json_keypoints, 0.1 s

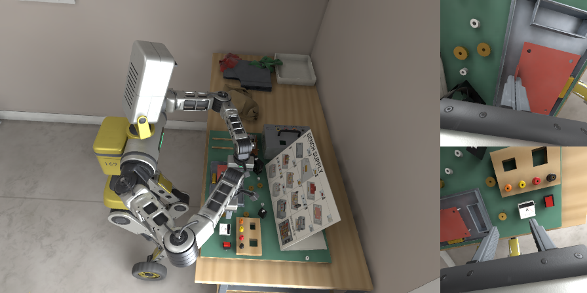R 384 -188 964, 0 0 -100, 1 -100 0, 56. L 432 24 882, 0 0 -100, -100 -1 0, 0. Base. Camera 315 -741 1988, 2 64 -76, 100 3 5
{"right": {"points": [384.1, -187.7, 1083.8, 383.9, -149.8, 963.8, 384.6, -225.6, 963.8]}, "left": {"points": [432.1, 25.0, 1001.6, 422.4, 24.4, 881.6, 442.4, 24.5, 881.6]}, "base": [0.0, 0.0, 0.000]}

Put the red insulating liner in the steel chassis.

{"right": {"points": [384.3, -188.2, 1083.6, 384.0, -150.1, 963.7, 384.6, -225.9, 963.6]}, "left": {"points": [432.1, 25.1, 999.6, 422.2, 24.4, 879.6, 442.6, 24.5, 879.6]}}
